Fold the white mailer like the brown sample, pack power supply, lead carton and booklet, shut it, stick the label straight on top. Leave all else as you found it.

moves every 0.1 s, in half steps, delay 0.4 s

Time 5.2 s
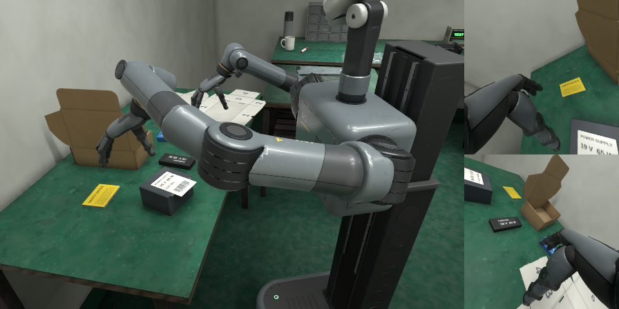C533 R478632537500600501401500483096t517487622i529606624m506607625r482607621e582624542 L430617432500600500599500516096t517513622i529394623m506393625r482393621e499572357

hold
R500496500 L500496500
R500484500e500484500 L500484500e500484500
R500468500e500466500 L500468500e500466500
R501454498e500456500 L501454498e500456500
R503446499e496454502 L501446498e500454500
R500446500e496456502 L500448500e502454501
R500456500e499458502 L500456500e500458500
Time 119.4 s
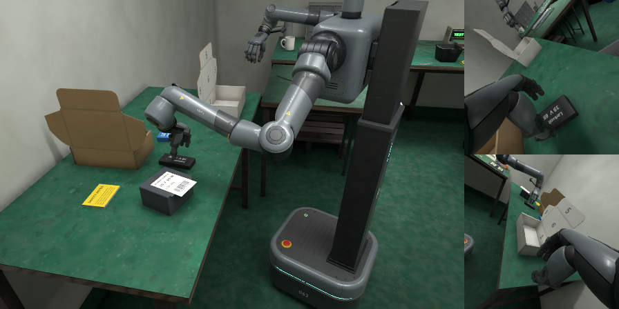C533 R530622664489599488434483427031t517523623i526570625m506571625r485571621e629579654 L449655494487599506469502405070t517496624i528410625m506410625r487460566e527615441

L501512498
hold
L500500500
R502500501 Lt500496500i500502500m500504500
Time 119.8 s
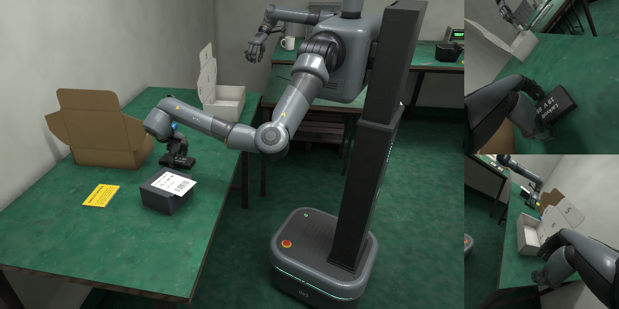C533 R530622664489599488434483427031t517523623i526570625m506571625r485571621e630579654 L448662494487599506469502405070t517497624i527410625m506410625r487460567e527616443

Lt500495500i500503500m500505500
Lm500505500
Lt500496500i500503500m500505500
Lt500496500i500503500m500505500
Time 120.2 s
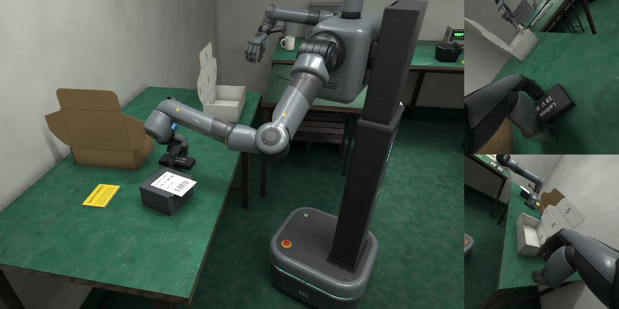C533 R530622663489599488434483427031t517523623i526570625m506571625r485571621e629579654 L448663494487599506469502405070t517497624i527410625m506410625r487460567e527617443

Lt500496500i500503500m500505500
Lt500496500i500504500m500505500
Lt500501500i500504500m500505500
Li500504500m500505500
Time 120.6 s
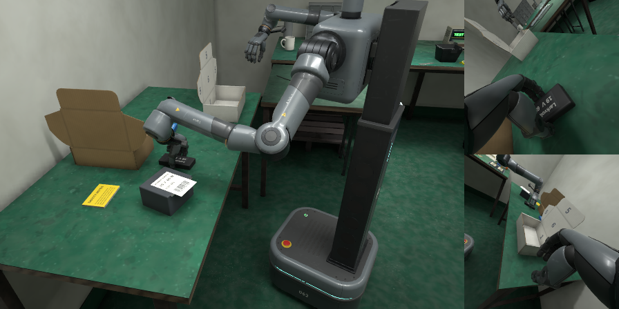C533 R530622664489599488434483427031t517523623i526570625m506571625r485571621e629579654 L448663494487599506469502405060t517491624i527414625m506416625r487460567e527617443

Li500505500m500500499
L500500500i500505500m500499500
Li500505500
L500500500t500498500i500501500m500501500
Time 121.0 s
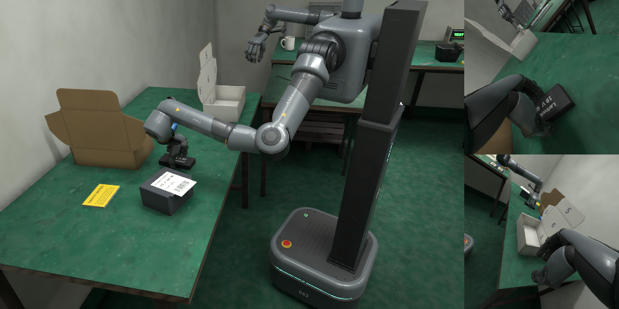C533 R530622664489599488434483427031t517523623i526570625m506571625r485571621e629579654 L448663494487599506469502405054t517490624i527419625m506421625r487460567e527617443

R498500499 L501500498t500490500i500505499m500505499r500500498
Lt501482498i499508498m500508498r500500497
Lt501479498i499511498m500509498r500500497
Lm500509498r500500497
Lt502480497i499512498m500511497r500500497
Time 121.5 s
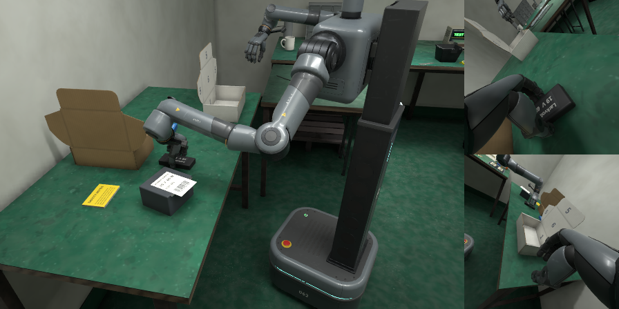C533 R530622664489599488434483427031t517523623i526570625m506571625r485571621e630579654 L448663495487599506469502405052t517491624i526422625m506421625r487460567e527617443

Lr500500497
Lm500511498r500500497
hold
L499498502r500499497
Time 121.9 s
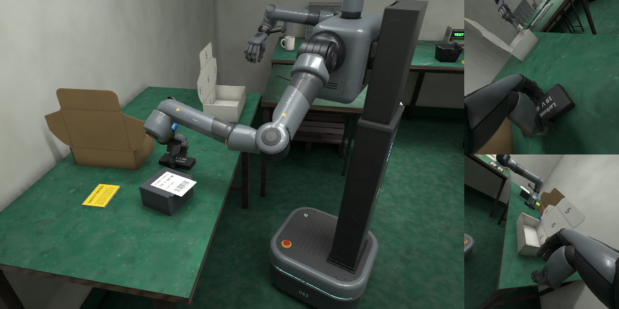C533 R530622664489599488434483427031t517523623i526570625m506571625r485571621e629579654 L448663494487599506469501405049t516488624i526423625m506422624r487460563e527617443

L499494502
R502500501 L500488500
L500486500t502479497r500499499
L502482501
L503470499
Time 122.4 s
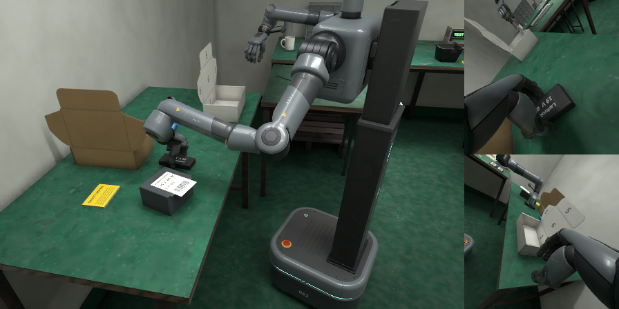C533 R530622663489599488434483427031t517523623i526570625m506571625r485571621e629579654 L448663494487599506469501405049t517488624i526423625m506423625r487459559e527617443

L509458496r500499499
L524440491
L535426488
L536414486
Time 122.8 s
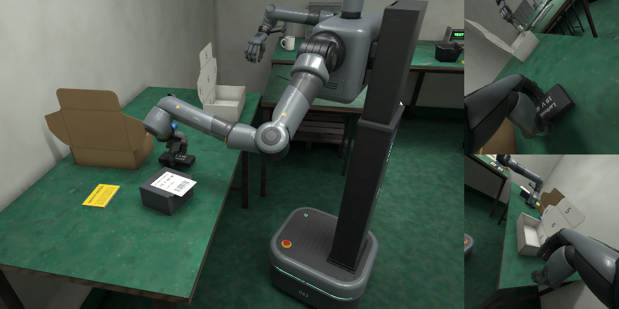C533 R530622664489599488434483427031t517523623i526570625m506571625r485571621e629579654 L448659495487599506469502405049t517488624i526423625m506423625r487458557e527616442

L533414499
L536432537
L540452574500498500500
L544464591
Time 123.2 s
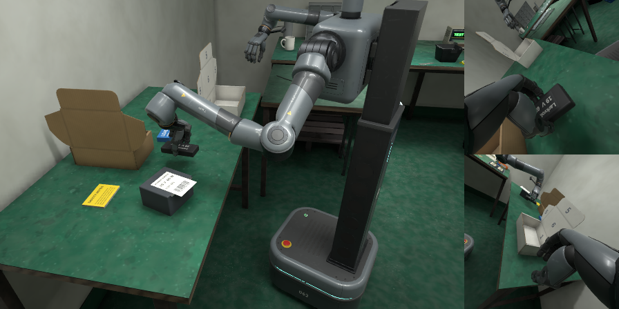C533 R530622664489599487434483427031t517523623i526570625m506571625r485571621e629579654 L453646492487599506469501405049t517488624i526423625m506423625r486457557e530614438

L545470593503498499500
L545482593503496499500
L544492595
L544498595500498500500
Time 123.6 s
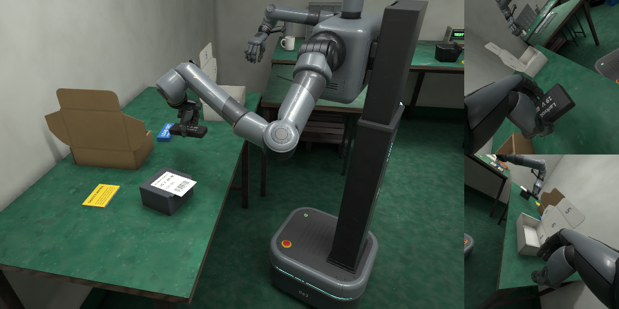C533 R530622664489599488434483427031t517523623i526570625m506571625r485571621e629579654 L462633502486599505470501405049t517488624i526423625m506423625r486457557e531612436

R498500499 L544502595500498500500
L542504594502496501500
L542504594
L543504597503498499500
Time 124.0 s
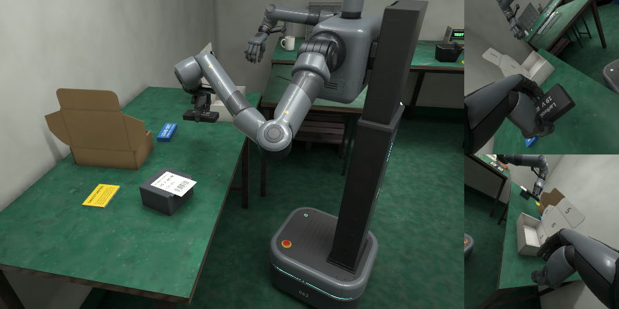C533 R530622664489599488434483427031t517523623i526570625m506571625r485571621e629579654 L473630525486599505472501404049t517488624i526423625m506423625r486457557e526613440

L540506598501498498500e465518556
L538508598500496500500e467522564
R502500501 L534512601
L527514601502498501500
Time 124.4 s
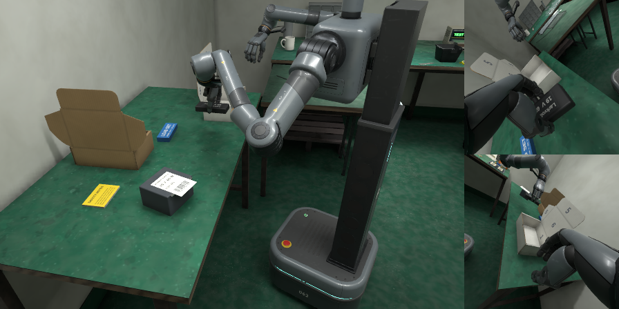C533 R530622663489599488434483427031t517523623i526570625m506571625r485571621e629579654 L482631546486599505475502403049t517488624i526423625m506423625r486457557e520615448

L520514602502498501500
L512514602502496501500
L509512605
L506510605502498501500
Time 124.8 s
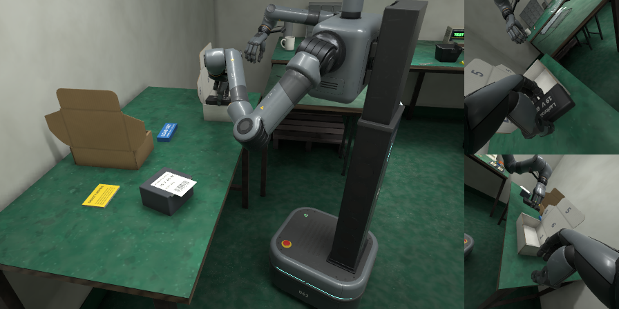C533 R530622664489599488434483427031t517523623i526570625m506571625r485571621e629579654 L489633564486599505476501403049t517488624i526423625m506423625r486457557e514618459

L504510604500498500500
L503510606500496500500
L501508605502496501500
L501508605
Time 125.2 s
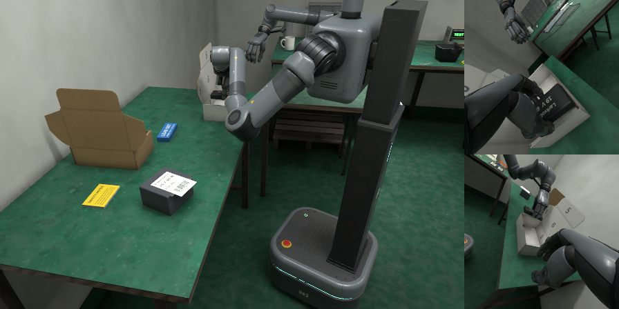C533 R530622664489599488434483427031t517523623i526570625m506571625r485571621e629579654 L492636587486599505479502402049t517488624i526423625m506423625r486457557e508620477

L502508592502498501500
L502504552
hold
hold
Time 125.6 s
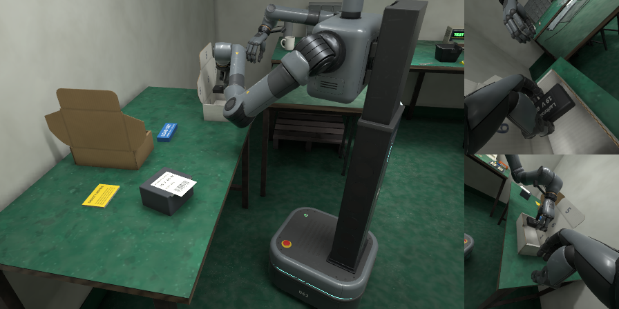C533 R530622664489599488434483427031t517523623i526570625m506571625r485571621e629579654 L493638609487599504481502402049t517488624i526423625m506423625r486457557e505619498

hold
Lt500479497m500510497
L497500501
R500500500
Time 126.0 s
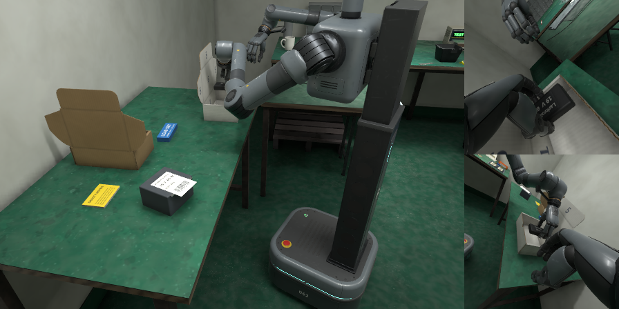C533 R530622664489599488434483427031t517523623i526570625m506571625r485571621e629579654 L493639619486599505482502402049t517488624i526423625m506423625r486457557e506616509

L499498502
R501498498
hold
hold
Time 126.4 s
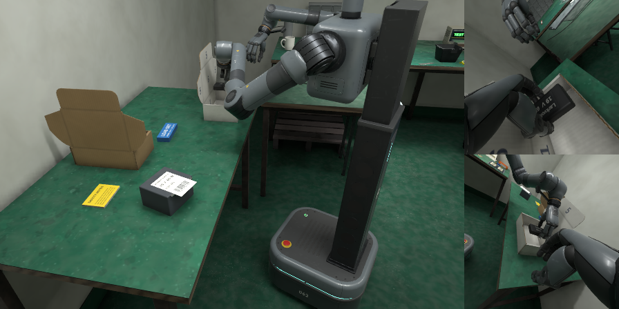C533 R530623664489599487434483427031t517523623i526570625m506571625r485571621e629579654 L493639619486599505482502402049t516488624i526424625m506423625r486457557e506616509

L500542504
L499584506
R500500500 L498594503t503479497
L499578502
L503554499
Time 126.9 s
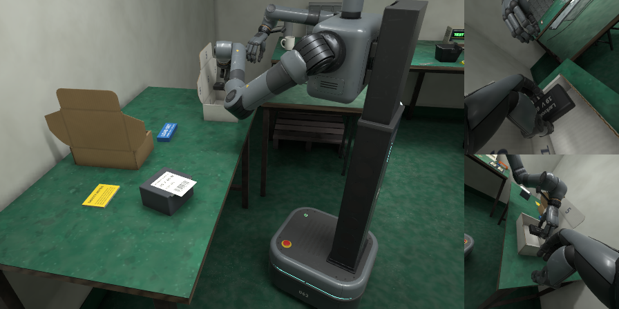C533 R530622664489599487434483427031t517523623i526570625m506571625r485571621e629579654 L493640620486599505482502402049t516488624i526424625m506423625r486457557e507617509

L503534499t501484498i499508499m500508498
L500516500t500495500i500503500m500503500
Lt499500500i500499500m500499500
Lt500501500i500499500m500499500
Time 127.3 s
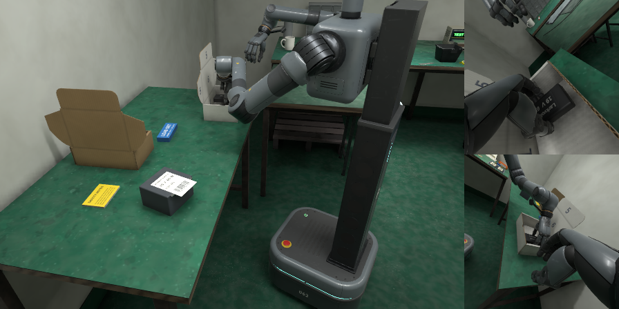C533 R530622664489599488434483427031t517523623i526570625m506571625r485571621e629579654 L492657621486599505482502402049t517488624i526424625m506423624r486457557e510621509

Lt500501500i500498500m500498500
Lt500502500i500498500m500497500
Lt500504500i501494500m500493500r500501502
Lt500503500m500493500r500501505
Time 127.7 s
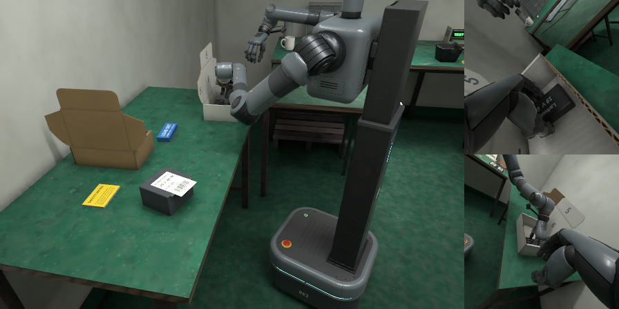C533 R530622664489599488434483427031t517523623i526570625m506571625r485571621e629579654 L492662620486599505482502402053t517491624i526421625m506421625r486457557e511622508

Lt500499500m500493500r500502506
Lt500498500m500495499r500502506
L502498501r500501505
hold
Lr500500502
Lm500499500
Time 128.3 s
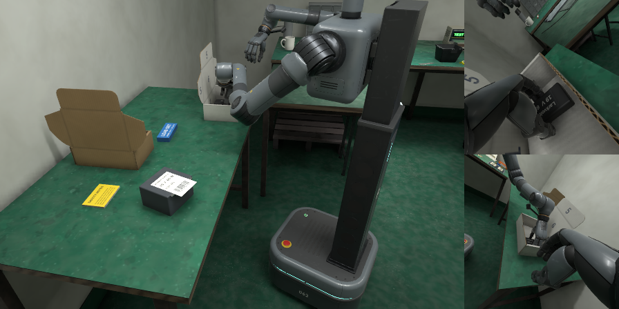C533 R530622664489599488434483427031t517523623i526570625m506571625r485571621e629579654 L492662620486599505482502402061t517493624i527416625m506415625r487459561e511622508

hold
L503492499500498500500t500503500i500496500m500496500
L505454496501486498500t500506500i501493500m500492500
L506414490501474498500t500506500m500491500
L507396483501468498500
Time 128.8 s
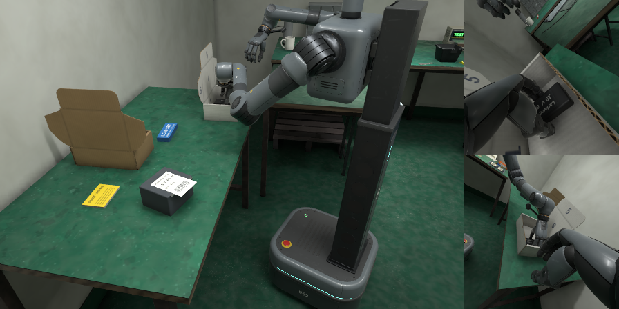C533 R530622664489599488434483427031t517523623i526570625m506571625r485571621e629579654 L492662620486599505482502402061t517492624i527416625m506413624r487460566e511622508

L506396474501466498500m500501500
R498500499 L504404458501466498500m500503500
R498500499 L499412442502466497500m500503500e502506480
L497424426502466497500m500502500
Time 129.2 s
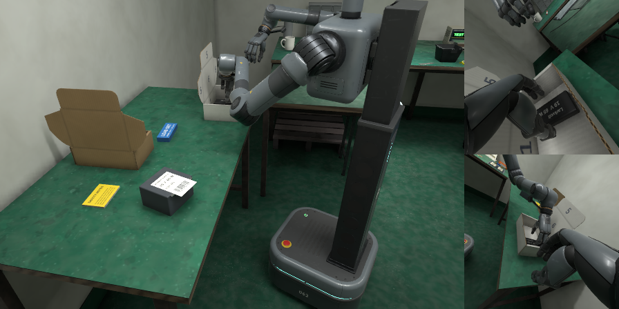C533 R530622664489599487434483427031t517523623i526570625m506571625r485571621e629579654 L493649619487599504494503400073t517497624i528409625m506405624r487460566e511622507

L494432415499466497500
L491438412499466497500
L489440411499468497500
L488444410499468497500
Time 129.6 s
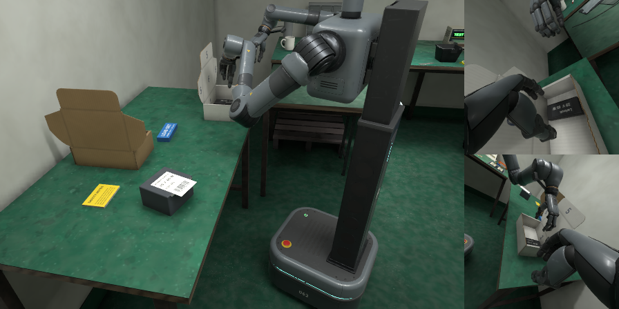C533 R530622664489599487434483427031t517523623i526570625m506571625r485571621e629578654 L494627607488599503523506403073t517498624i528409625m506408624r487460566e511623502

L483446409499466497500
R502500501 L468452412500466496500
L451460416500468496500
L432474426499468497500
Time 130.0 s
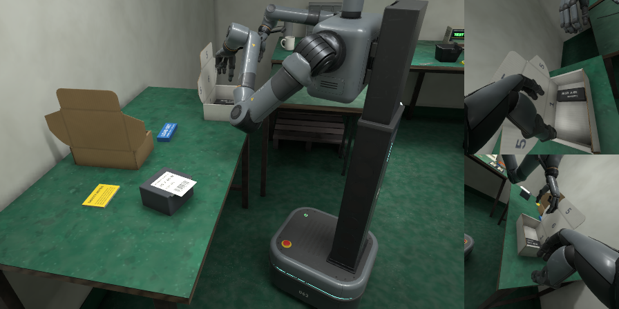C533 R530622663489599487434483427031t517523623i526570625m506571625r485571621e629579654 L492616590489599502544506410073t517498624i528409625m506408624r487460566e511624497

L415488435499466497500
L408504444499466497500
L405520452501466498500
L408538460501466498500
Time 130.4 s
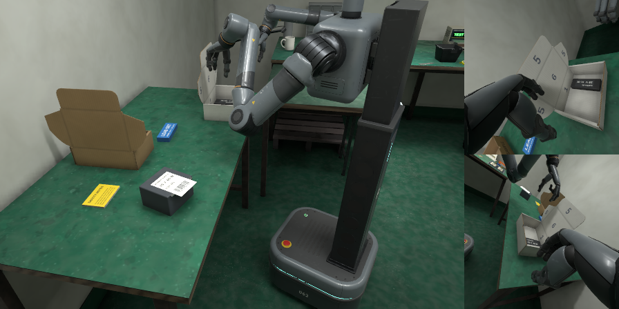C533 R530622664489599487434483427031t517523623i526570625m506571625r485571621e629579654 L482605570492600501567506426073t517498624i528409625m506408624r487460566e510624489

L411554469501468498500
L416566477501468498500
L421572482503466499500
L423574485502466501500
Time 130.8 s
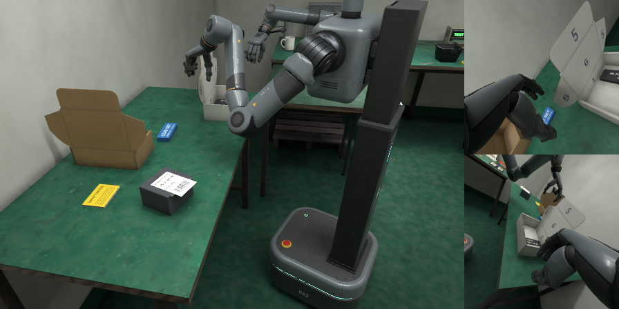C533 R530622664489599488434483427031t517523623i526570625m506571625r485571621e629579654 L462609559495600500584504446073t517498624i528409625m506408624r487460566e510623484

L423576485500466500500
L423576485501468498500
L428570488503470499500
L456544493502480501500
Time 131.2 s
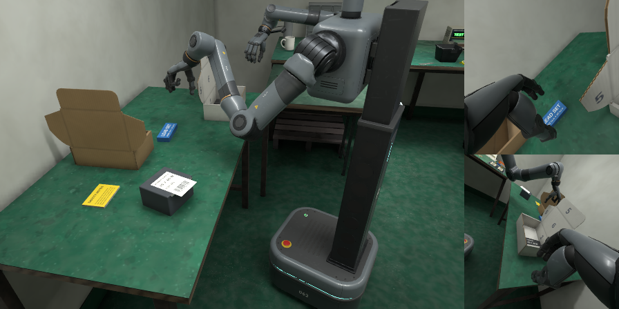C533 R530623664489599488434483427031t517523623i526570625m506571625r485571621e629578654 L446622555496600500594503465073t517498624i528409625m506408624r487460566e511624482

L485516498
hold
R501498498
hold
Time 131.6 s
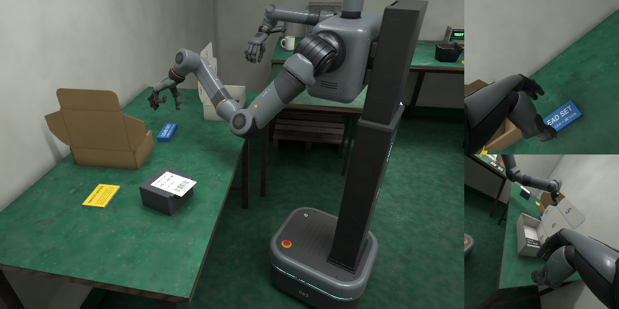C533 R530623664489599488434483427031t517523623i526570625m506571625r485571621e629578654 L431636552498600500599502488073t517498624i528409625m506408624r487460566e511624485

hold
L497526498
L496552495500502500500
L497564494
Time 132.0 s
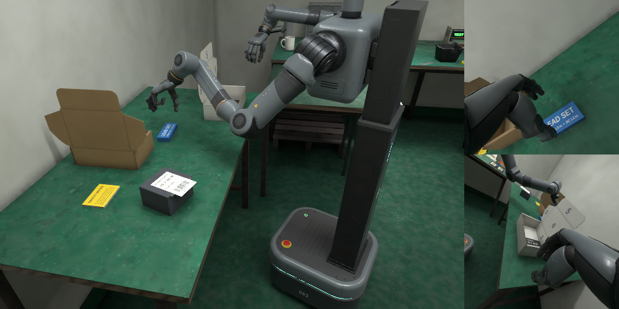C533 R530622664489599488434483427031t517523623i526570625m506571625r485571621e629578654 L430637552497600500599503489073t517498624i528409625m506408624r487460566e511624486

L496564495500502500500
L498566496
L499570497
L500558500
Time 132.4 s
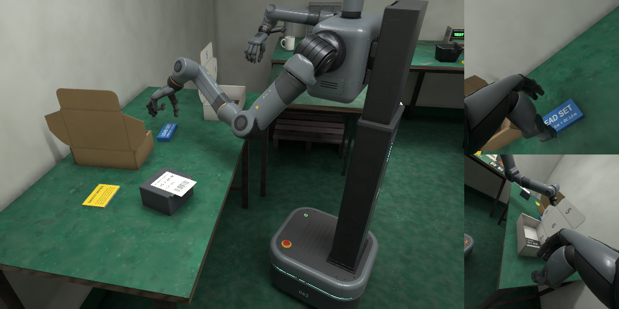C533 R530622664489599488434483427031t517523623i526570625m506571625r485571621e629578654 L429644551497600500599503488073t517498624i528409625m506408624r487460566e513626485

L500538500e504504493
L500518500
hold
hold
